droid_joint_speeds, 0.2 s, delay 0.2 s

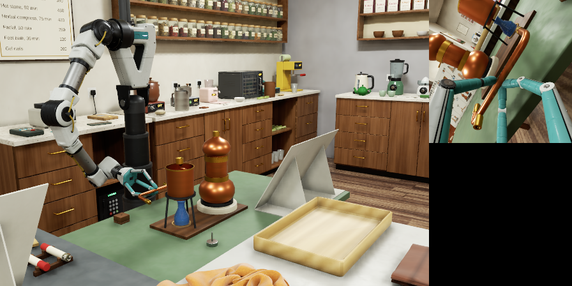R joints 10 43 -104 80 -75 -87 -36, 329 -208 769, 98 0 -18, -18 0 -98, 8, tips 0 -14 199, 5 7 197, -5 7 197. Torso joints 502. Base. Camera 1516 -1332 1292, -60 77 -20, 79 61 -1

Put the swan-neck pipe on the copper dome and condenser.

[0.21, 0.47, 0.05, 0.90, 0.59, 0.56, -0.51, 1.00, 0.000, -0.006, 0.001, 0.005, 0.000, 0.000, -0.006, 0.005, 0.001, 0.000, 0.000, 0.000, 0.00]
